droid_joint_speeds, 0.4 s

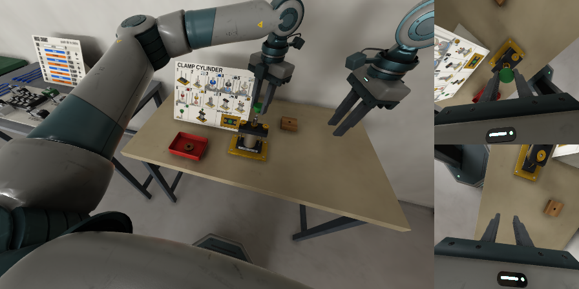R joints 113 47 -99 111 -73 92 145, 549 -251 259, 0 0 -100, 99 14 0, 36. L joints 100 14 -84 89 -81 98 -143, 601 -8 246, -1 1 -100, -63 -78 0, 38. Torso joints 727. Base. Head 16 51. Camera 129 18 586, 60 17 -78, 27 -96 0

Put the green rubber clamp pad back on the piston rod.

[0.00, 0.01, 0.00, 0.01, 0.00, 0.00, 0.00, 0.72, -0.02, -0.01, -0.01, 0.01, -0.02, -0.02, 0.01, 0.78, 0.000, 0.000, 0.000, 0.000, 0.00, 0.00]
